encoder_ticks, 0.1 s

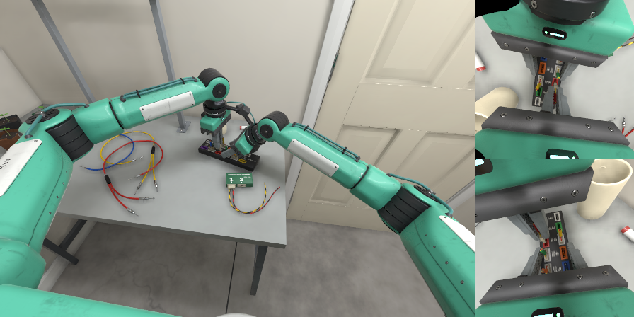R joints 63 14 -68 83 71 -56 -13, 666 122 35, 22 67 -71, 95 -31 0, 52. L joints 82 31 -81 86 82 -95 -54, 658 158 66, 0 1 -100, -96 29 0, 6. Torso joints 537. Camera 135 12 530, 70 10 -71, 15 -99 0
2769,2208,1276,2990,2856,1408,1901,52,2980,2403,1128,3021,2985,970,1437,6,537

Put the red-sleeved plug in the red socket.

2767,2205,1269,2983,2853,1406,1900,52,2968,2403,1124,3020,2974,982,1432,0,536
